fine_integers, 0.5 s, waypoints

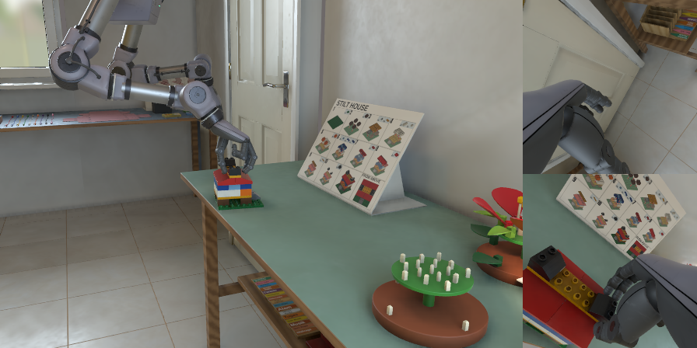R 302 -386 113, -1 -13 -99, 99 11 -2, 41, tips 15 18 124, 23 74 126, 5 74 125, -12 42 58, -27 39 53. L 218 358 152, -47 26 -85, -88 -3 48, 96, tips 15 12 123, 26 -105 124, 5 -106 125, -16 -106 122, -39 -101 104. Base. Camera 232 -1608 428, 11 96 -26, 99 -12 0
30250,-38641,11267,20375,22745,-1618,4074,1491,1828,12432,2291,7402,12552,500,7401,12486,-1163,4182,5831,-2748,3913,5327,21838,35832,15217,19878,-20712,-7903,9600,1503,1203,12307,2592,-10544,12443,500,-10621,12530,-1612,-10634,12168,-3940,-10057,10399,0,0,0

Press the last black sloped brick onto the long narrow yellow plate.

31165,-38324,14335,20607,23004,-1033,4399,1495,1740,12436,2343,7586,12551,500,7655,12532,-1150,4026,6607,-2716,3784,5914,21834,35827,15203,19865,-20706,-7896,9600,1500,1199,12308,2592,-10544,12443,500,-10621,12530,-1612,-10634,12168,-3973,-10203,10318,-1,20,0
